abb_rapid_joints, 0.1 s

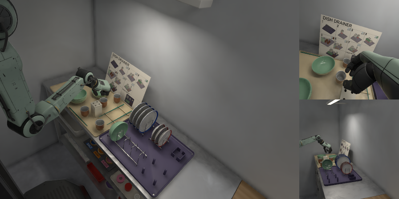R joints -25 -5 108 -6 -64 39, 522 220 966, 1 33 -95, 99 -13 -3, 23, tips 19 35 148, 31 78 149, 8 77 149, -13 48 80. Torso joints 832. Base. Camera 60 -622 1729, 59 51 -63, 74 -65 16
MoveAbsJ [-24.5,-4.7,108.0,-5.6,-64.4,39.4], vmax, fine, tool0;
g_MoveTo 23.0;
Set_thumb [19.3,35.3,148.3];
Set_index [31.0,77.7,149.5];
Set_middle [8.2,77.0,149.4];
Set_ring [-13.2,48.3,79.6];
Set_torso [832.0];
Set_base [0.0,0.0,0.0];

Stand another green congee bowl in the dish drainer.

MoveAbsJ [-31.8,-1.2,98.7,-12.6,-56.8,38.4], vmax, fine, tool0;
g_MoveTo 23.1;
Set_thumb [19.0,35.9,148.3];
Set_middle [8.1,76.4,149.4];
Set_ring [-13.2,48.3,79.7];
